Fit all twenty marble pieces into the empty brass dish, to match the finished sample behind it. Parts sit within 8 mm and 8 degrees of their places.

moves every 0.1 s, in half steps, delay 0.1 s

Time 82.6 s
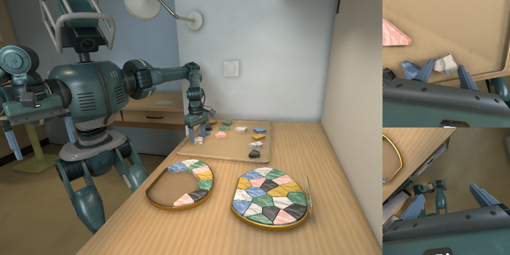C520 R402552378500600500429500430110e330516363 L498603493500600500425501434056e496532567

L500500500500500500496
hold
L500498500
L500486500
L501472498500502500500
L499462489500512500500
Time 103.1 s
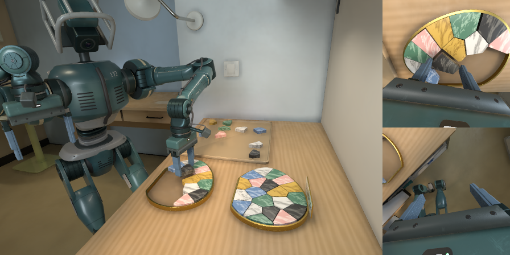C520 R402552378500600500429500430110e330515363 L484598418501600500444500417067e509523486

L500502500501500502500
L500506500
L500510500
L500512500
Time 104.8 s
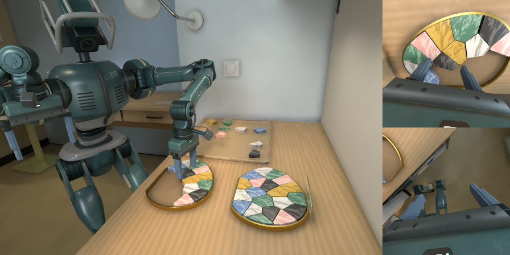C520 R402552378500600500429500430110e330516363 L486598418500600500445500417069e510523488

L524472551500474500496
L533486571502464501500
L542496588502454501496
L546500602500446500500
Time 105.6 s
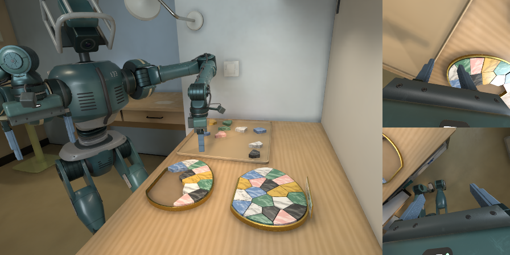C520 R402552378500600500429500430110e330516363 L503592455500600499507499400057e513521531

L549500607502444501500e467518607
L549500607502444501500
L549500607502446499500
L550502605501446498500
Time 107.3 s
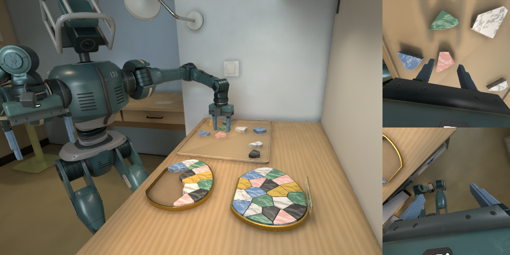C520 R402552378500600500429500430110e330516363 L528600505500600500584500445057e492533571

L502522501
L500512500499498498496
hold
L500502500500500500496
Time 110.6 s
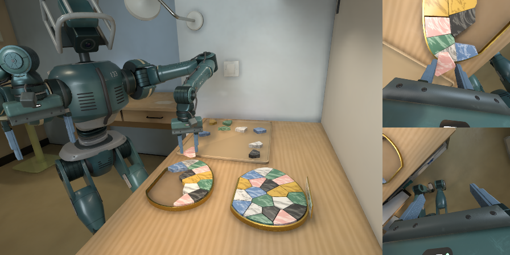C520 R402552378500600500429500430110e330516363 L486593438500600500401500511044e513519503

L464510441498568499500
L470514453498554499500
L479518466498540499500
L487516479500524500500
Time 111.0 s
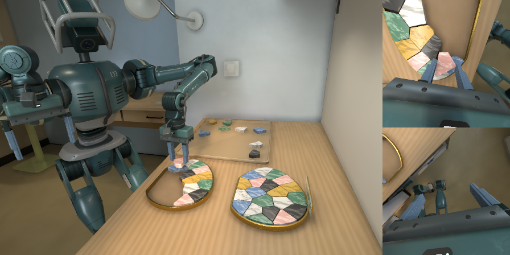C520 R402552378500600500429500430110e330516363 L478595426500600500416500555044e511522491

L495514490500512500500
L497508495
hold
L500498500500500500500
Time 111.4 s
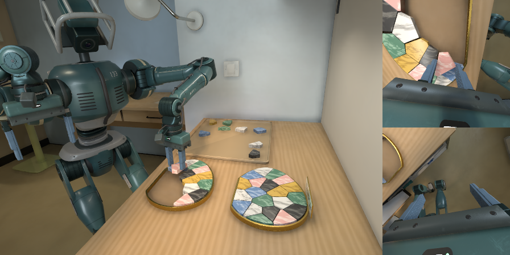C520 R402552378500600500429500430110e330516363 L477598424500600500421500562044e510523489

hold
hold
L501504502500502500500
L503510503e500500500
L501512502502502501500e499498498
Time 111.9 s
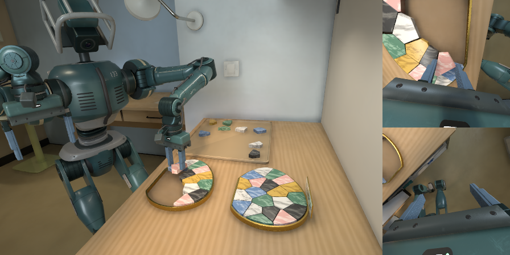C520 R402552378500600500429500430110e330515363 L477598424500600500422500563044e510523489

L500510500
L502512501
L506512502
L506508502
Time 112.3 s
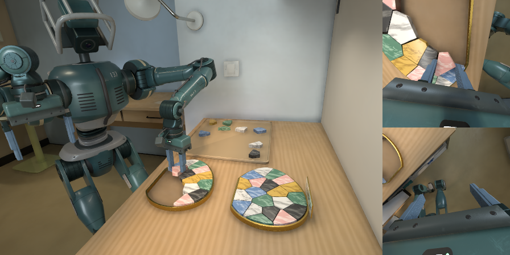C520 R402552378500600500428500430110e330516363 L477601425500600501423500563044e510524489

L504504501500500500510
L500500500500500500506
L500500500
hold
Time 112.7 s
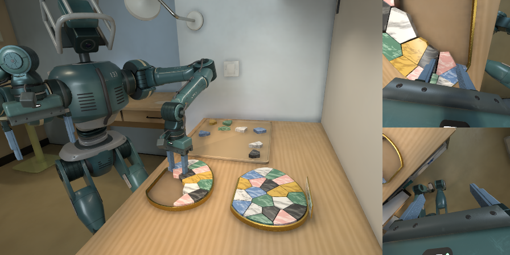C520 R402552378500600500429500430110e330516363 L478602425500600500422500563050e510524489

hold
hold
L500484500
L502470501498500499507
L512462510498502499500
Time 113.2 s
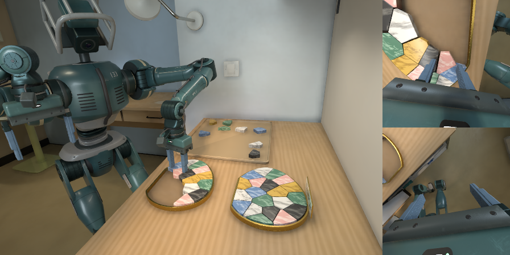C520 R402552378500600500429500430110e330516363 L478599425500600500423500563056e510523490

L525462522500504500500
L542472540500508500500
L560488556500510500500e515492574
L577496569502514501500e514496590
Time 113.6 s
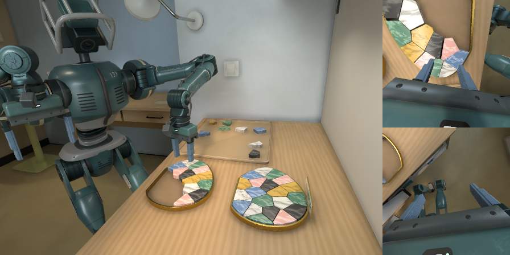C520 R402552378500600500429500430110e330516363 L487593433500600499426501567057e513520502

L587500579502516501500e510504599
L590502584500516500500e502506603
L590500584501516498500
L590500582501516498500
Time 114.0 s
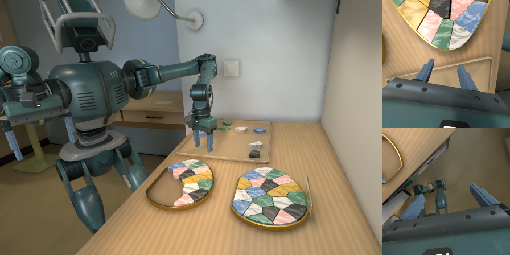C520 R402552378500600500429500430110e330516363 L507593451500600500435501576057e514521524

L590500582502516501500
L590500584502516501500
L590500584501516498500
L590502582501516498500e482508553
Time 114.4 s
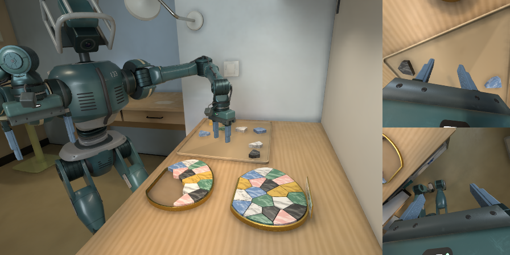C520 R402552378500600500429500430110e330516363 L527592469500600500445500583057e510525542

L590502582500516500500e483506541
L590500582500516500500e486508533
L590500584501516498500e488508526
L590498582501516498500e493504515
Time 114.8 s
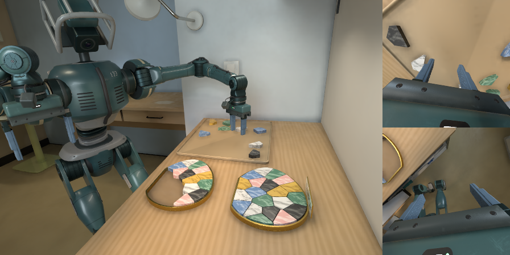C520 R402552378500600500429500430110e330515363 L548593488500600500455500589057e507526550

L591500580501516498500e499504504
L586510576501516498500e504504495
L577518569501514498500e506502487
L561520554501510498500
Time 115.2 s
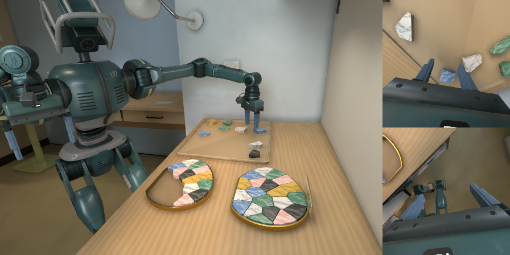C520 R402552378500600500429500430110e330516363 L567595505500600500466500594057e507527549

L545518539501508498500
L529516521501506498500
L515514511
hold
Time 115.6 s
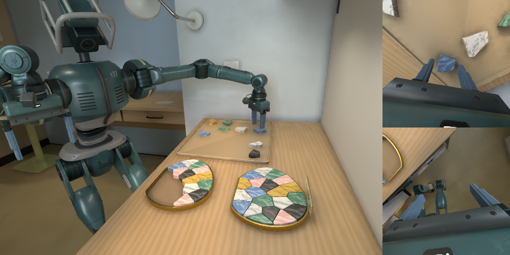C520 R402552378500600500429500430110e330516363 L574598511500600500470500595057e509528546

L502502501
hold
hold
L498514499
L498526499
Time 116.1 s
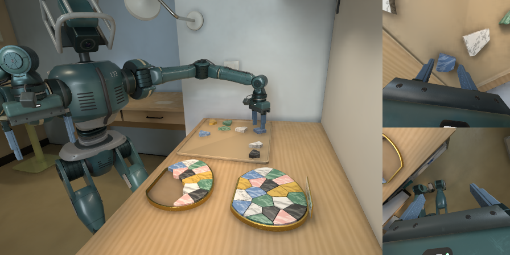C520 R402552378500600500429500430110e330516363 L574599511501600500470500595057e509529546

L500524500
L500512500502500501496
L498504499
L500502500500500500496
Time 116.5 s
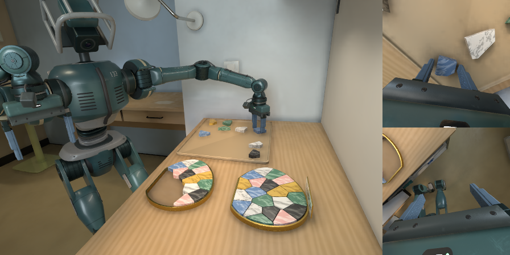C520 R402552378500600500429500430110e330516363 L574603511501600501470499595053e509530545

hold
L499500502500500500496
hold
L500500500500500500496
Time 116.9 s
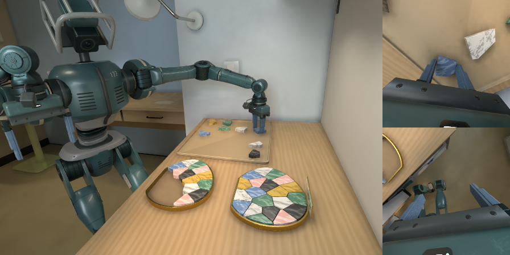C520 R402552378500600500429500430110e330516363 L574603511501600501470499595047e509530545

hold
L500498500500500500496
L500486500
L499470498
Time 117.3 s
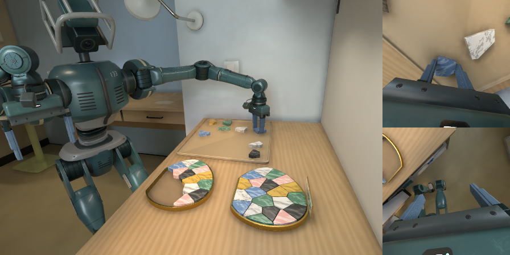C520 R402552378500600500429500430110e330516363 L574603511501600501470499595046e509529546

L489460488
L476460476
L458468458
L443478441499498502500
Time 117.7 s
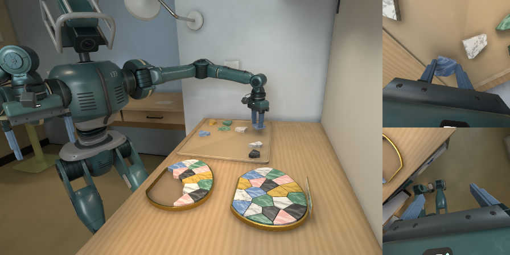C520 R402552378500600500429500430110e330516363 L570595507501600501470499595046e507528549

L426488427
L416496418e498490501
L414500413500498500500e506490487
L412500411e511494476
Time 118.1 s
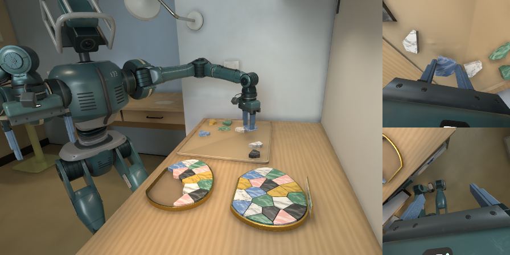C520 R402552378500600500429500430110e330515363 L553593491501600501469499595046e508526549

L412500412499498502500e514494469
L414498413e517490459
L414500413e518484449
L412500412
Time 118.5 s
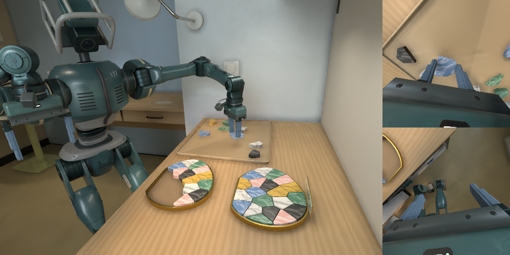C520 R402552378500600500429500430110e330516363 L533593471501600501467499595046e511524540

L412498412500498500500
L412498412
L414500413499498502500
L414500413498498501500e507488408
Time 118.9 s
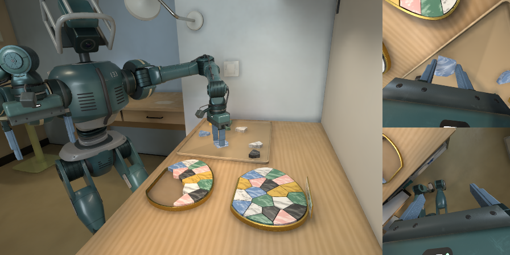C520 R402552378500600500429500430110e330516363 L513592452501600501467499594046e514522523

L414500413e501486402
L414498413498498499500e493490398
L414500413e487496398
L415500416e479498397
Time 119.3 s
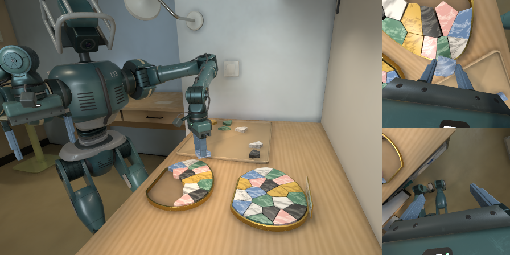C520 R402552378500600500429500430110e330516363 L494593433501600500465500594046e513520500

L418504419500498500500e472504400
L425510425e469506411
L441516440
L458518458
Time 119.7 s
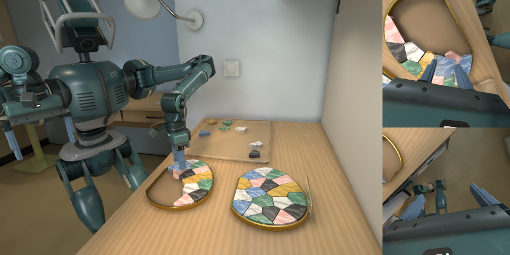C520 R402552378500600500429500430110e330516363 L476594416501600501464499593046e506521480

L477516474
L488512486
L495508496
hold
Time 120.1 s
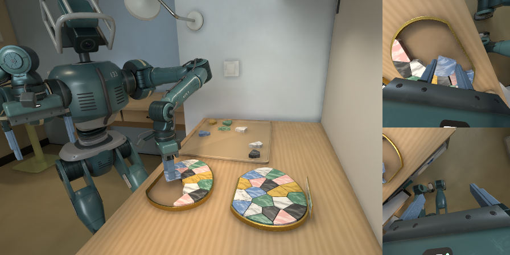C520 R402552378500600500429500430110e330516363 L471598411501600500464500593046e504523475

hold
L500498500
hold
L501502498499498502500
L502508499
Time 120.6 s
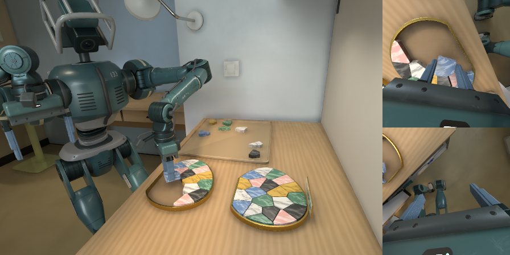C520 R402552378500600500429500430110e330516363 L471598411501600500464500593046e504523476

L502512501
L500512500
L502518501
L506522502
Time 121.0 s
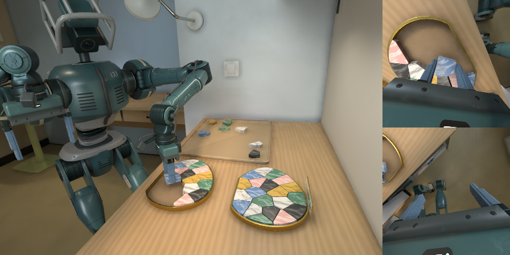C520 R402552378500600500429500430110e330516363 L471600411500600500463500593046e504525475

L504514501
L502506501498498499510
L500502500500498500506
L500500500500500500500
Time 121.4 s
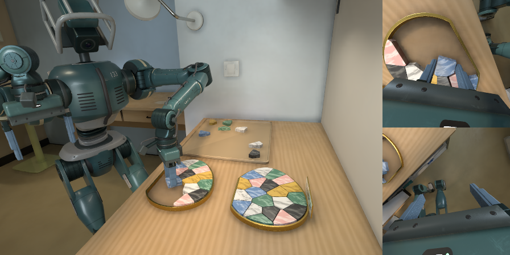C520 R402552378500600500429500430110e330516363 L472603411500600500463500593056e504527476

L500500500
hold
hold
hold
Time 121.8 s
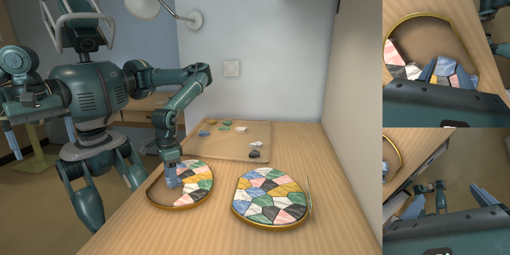C520 R402552378500600500429500430110e330516363 L472603411500600499463500593052e504527476

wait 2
L500484500501500498500
L501470502501500498522e499476502
L504462516500494500500
L510462535500484500500
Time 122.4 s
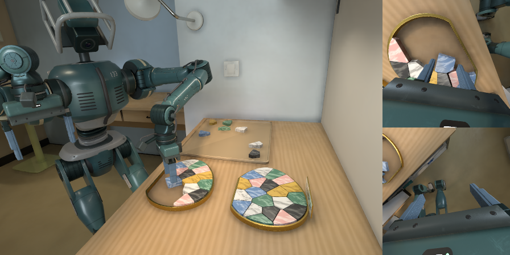C520 R402552378500600500429500430110e330515363 L472598412501600500461500592062e505522477

L520468558500472500500
L527476582502464501500
L533488604502454501500e532486600
L539498619500446500500e528488619
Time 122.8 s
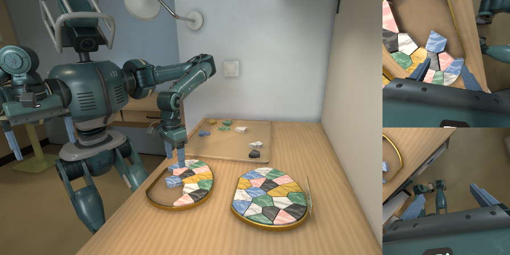C520 R402552378500600500429500430110e330515363 L478592430501600500438500578074e511518495

L540500623500444500500e521496632
L539500625502444501500e509504636
L541500625502444501500e496514645
L541502625502444501500e480518649
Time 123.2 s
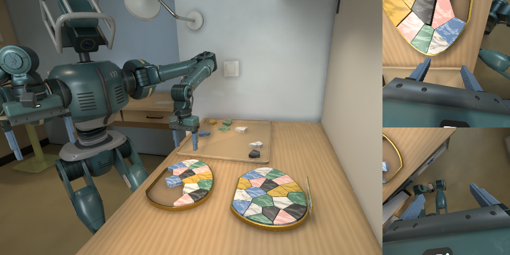C520 R402552378500600500429500430110e330516363 L488592457501600500411501545074e514519525

L541502625502444501500
L539500625502444499500
L539500625502444499500
L541502625500444500500
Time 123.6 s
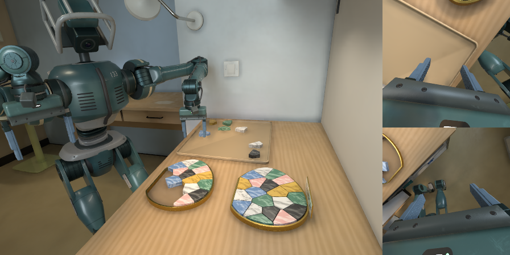C520 R402552378500600500429500430110e330516363 L497592484501600500400501503074e502528559

L541502625500446500500
L541502627502446499500
L541502627502444499500e386554574
L543502628502442501500e391548557
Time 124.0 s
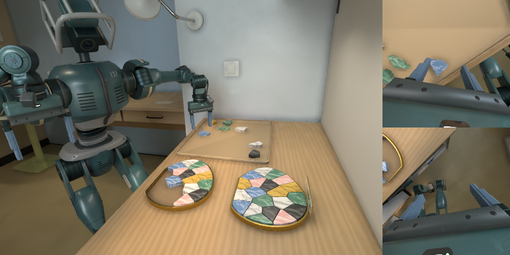C520 R402552378500600500429500430110e330516363 L506592512501600500408501462074e477541582

L543502626502444501500e407534539
L541502625502446501500e421524526
L539508619502448501500e436518518
L536516609502452499500e453512511
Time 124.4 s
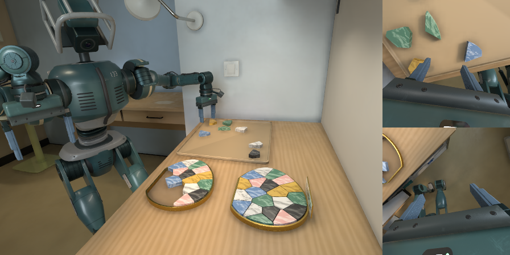C520 R402552378500600500429500430110e330516363 L515593538500600499431500428074e459547588

L530522588502460499500e469504507
L521520567502472501500e482504503
L514518542502484501500
L508514521501490498500
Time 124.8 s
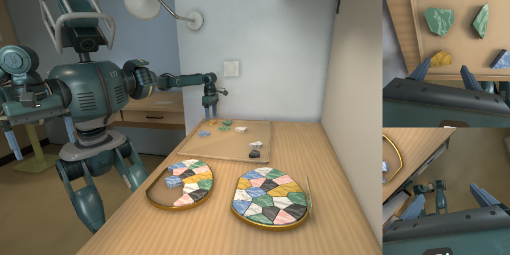C520 R402552378500600500429500430110e330516363 L520597553500600500449500414074e454548589

hold
L499502502
hold
hold
L502514501501500502500
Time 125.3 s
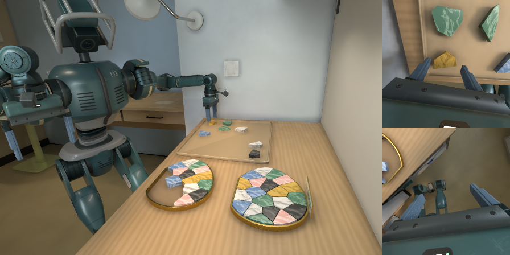C520 R402552378500600500429500430110e330516363 L520598554501600500451501413074e453548589

L502528501
L502524501
L500512500500500500496
hold
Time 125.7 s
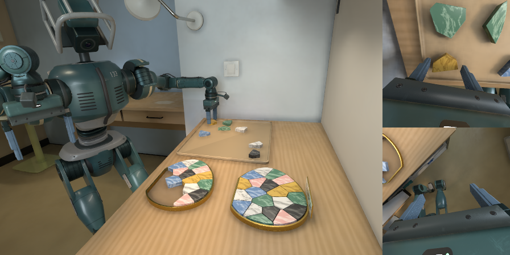C520 R402552378500600500429500430110e330516363 L520603554500600501451501413074e454548589

L500502500
L500500500500500500496
hold
L500500500500500500496
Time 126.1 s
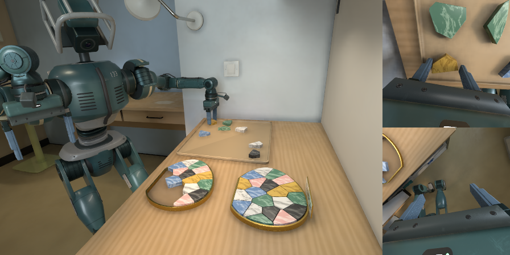C520 R402552378500600500429500430110e330516363 L520603554500600501451501413066e454548589

hold
L500500500500500500496
hold
hold
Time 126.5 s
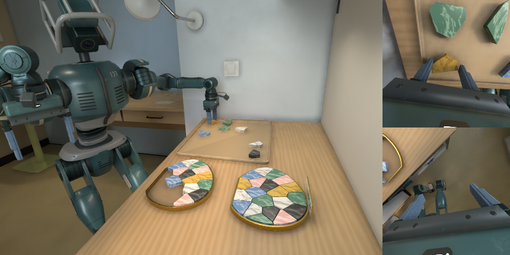C520 R402552378500600500429500430110e330516363 L520603554500600501451501413062e454548589

L500498500
L500486500
L499472498e502502499
L494462486e505504497
L488460469500502500500
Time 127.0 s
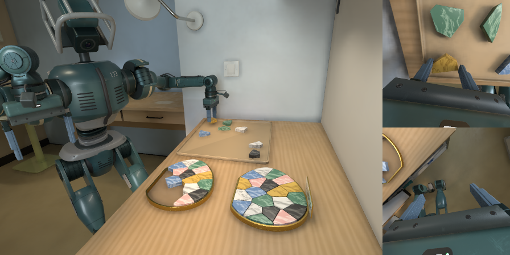C520 R402552378500600500429500430110e330516363 L520598553500600501451501413062e454548589

L480466444499504502500
L469478424499504502500
L462488405500504500500e534496492
L458496391500506500500e550496486
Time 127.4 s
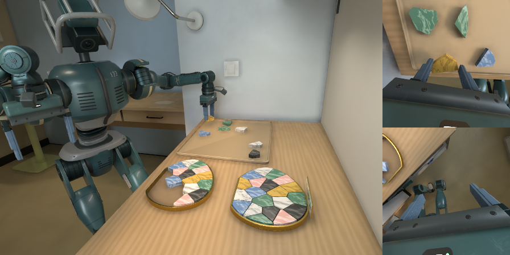C520 R402552378500600500429500430110e330516363 L513592537500600501448501415062e460547588

L455500386499506502500e567486479
L456500384499506502500e582474471
L456500384498506499500e592466459
L454500384498506499500e603456444
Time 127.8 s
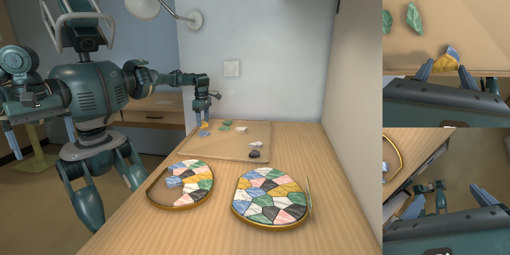C520 R402552378500600500429500430110e330515363 L503593511500600502444501417062e477542581

L456498384498506501500
L456500384498506501500
L454500384498506501500
L454500384499506502500e592432363
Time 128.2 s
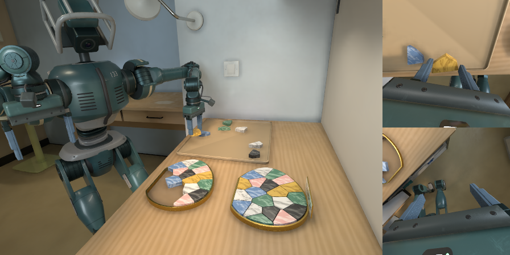C520 R402552378500600499429500430110e330516363 L493593486500600501440501420062e501528560

L456500382498506501500e571438348
L457498380498506499500
L454498382498506499500
L454498382498506501500
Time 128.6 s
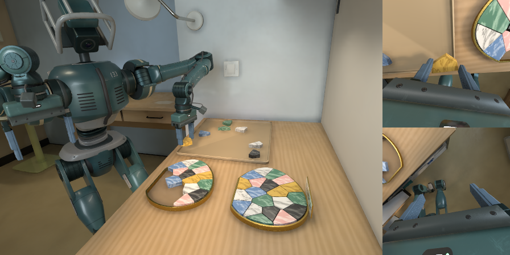C520 R402552378500600500429500430110e330516363 L482593461500600502436501423062e513517526

L456500382498506501500
L456500382498506501500e489492365
L457504387498506501500e479496377
L462510399e474504394
